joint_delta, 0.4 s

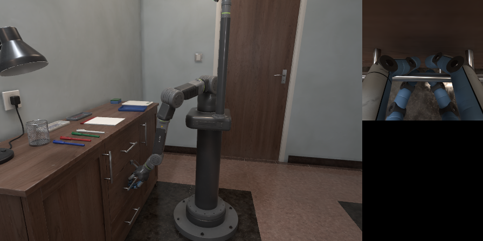R joints -57 92 -9 83 -128 30 -40, 448 300 415, 64 3 -77, -53 -71 -47, 15, tips 0 -15 147, 16 0 147, 0 16 147, -16 0 147. Camera -62 1479 1164, 17 -95 -26, -98 -18 2

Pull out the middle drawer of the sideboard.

R500500500500500500500485t500508500i492500500m500492500r508500500
